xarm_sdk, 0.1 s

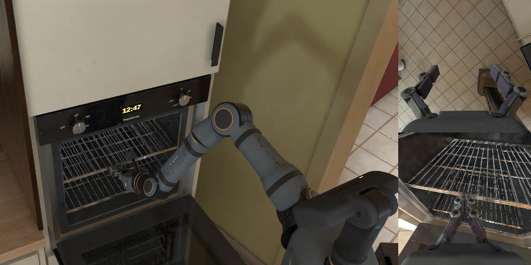R 564 -591 226, 61 -69 -39, -75 -67 0, 0. L 388 331 447, 41 15 -90, 8 -99 -13, 106. Camera 444 561 1357, -9 -77 -63, -99 2 12
right.set_servo_cartesian([563.8, -590.9, 226.4, 179.5, -67.0, -47.7])
right.set_gripper_position(0)
left.set_servo_cartesian([387.7, 330.7, 446.6, -172.0, -24.5, 1.2])
left.set_gripper_position(850)

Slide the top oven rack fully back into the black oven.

right.set_servo_cartesian([566.7, -596.4, 226.2, 179.5, -67.1, -47.7])
right.set_gripper_position(9)
left.set_servo_cartesian([388.0, 330.6, 446.4, -172.0, -24.5, 1.2])
